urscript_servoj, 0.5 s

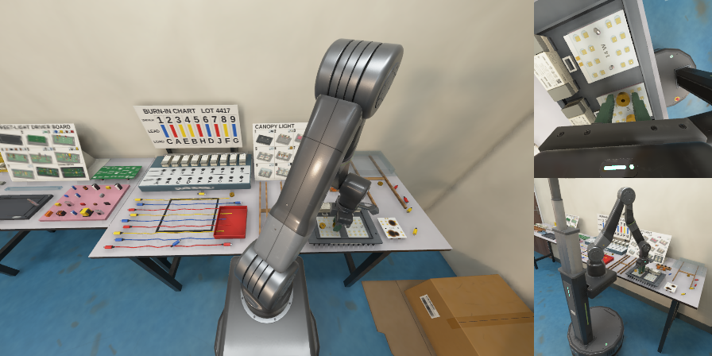R joints 41 37 112 0 31 -116, 293 -285 60, 0 1 -100, -97 25 0, 31. Torso joints 465. Base. Head 0 45. Camera -88 -2 709, 71 0 -71, 0 -100 0
servoj([0.7076, 0.6478, 1.9534, 0.0029, 0.5447, -2.0291])
rq_move(182)
set_torso([0.465])
set_base([0.000, 0.000, 0.0000])
set_head([-0.0012, 0.7840])

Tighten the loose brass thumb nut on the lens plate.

servoj([0.7017, 0.6470, 1.9594, -0.0086, 0.5360, -2.9119])
rq_move(222)
set_base([0.000, 0.000, 0.0004])
